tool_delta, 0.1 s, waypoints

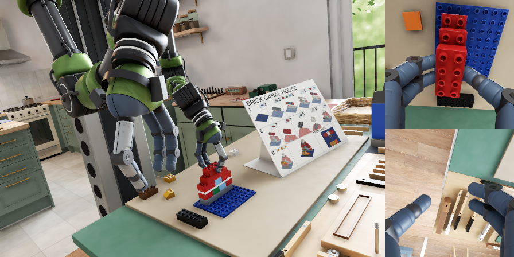R -85 151 376, 0 100 0, 41 0 91, 45, tips 0 -32 145, 12 30 146, -12 31 146. L 5 349 819, -2 100 1, 69 2 -73, 25, tips 0 21 144, 12 -21 146, -12 -21 146. Base. Camera 467, -4 25 97, 99 17 0

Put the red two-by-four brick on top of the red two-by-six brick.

R498499501500500499499t500500499m500500500 L501500504502501500485t500478491i500519493m500520493 B500500500
